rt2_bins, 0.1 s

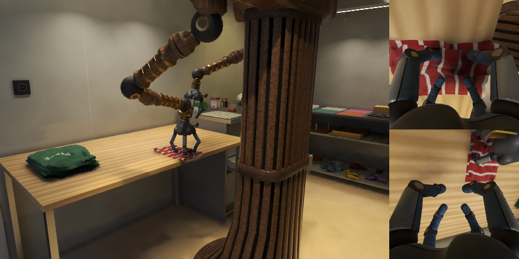R 635 -208 998, 0 25 -97, 70 69 17, 61, tips 0 -41 179, 40 0 179, 0 40 179, -40 0 179. L 498 -24 819, 0 0 -100, -70 -71 0, 86, tips 0 55 178, 53 0 179, 0 -51 178, -50 0 178. Base. Camera -684 1085 1319, 69 -69 -22, -71 -70 0

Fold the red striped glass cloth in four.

0 128 128 128 128 128 128 175 128 128 128 128 128 128 128 128 128 128 128 128 125 128 128 128 128 128 141 128 128 128 128 128 128 128 128 128 128 128 128 128 128 128
